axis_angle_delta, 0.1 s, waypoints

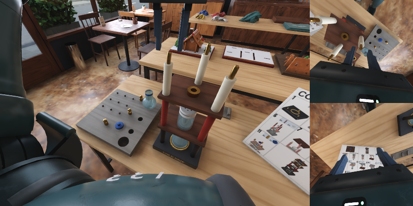R 338 -349 1105, -1 1 -100, 21 98 1, 88. L 373 138 1173, 1 0 -100, -33 95 0, 36. Base. Head 27 45. Camera 102 37 1274, 63 32 -70, 45 -89 0

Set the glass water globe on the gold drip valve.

right position: 0.0 0.0 -0.1; rotation: -0.29 -0.22 0.93 0.3
left position: 3.0 2.7 -1.5; rotation: -0.66 0.65 -0.38 0.7; gripper: 6.0
base: 0.0 0.0 0.0
head: -0.5 0.1
